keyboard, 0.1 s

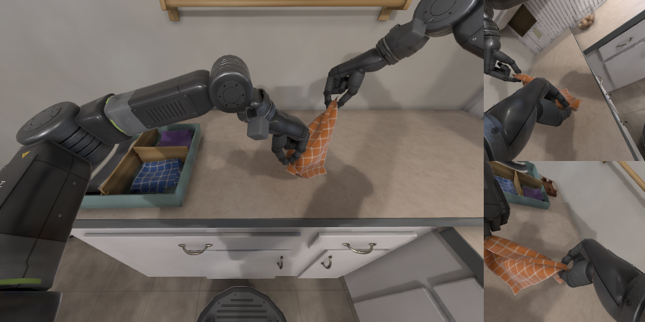R 252 199 427, -1 100 0, -71 0 70, 0, tips 14 40 123, 19 53 125, 7 45 62, -10 43 56, -22 42 51. L 112 272 286, 13 99 3, -97 14 -18, 0, tips 16 -41 123, 17 -55 124, 7 -45 63, -11 -43 56, -22 -42 51. Base. Head 0 42. Camera 434, 0 69 72, 100 0 0

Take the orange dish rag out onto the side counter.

L> d1 f1 w1
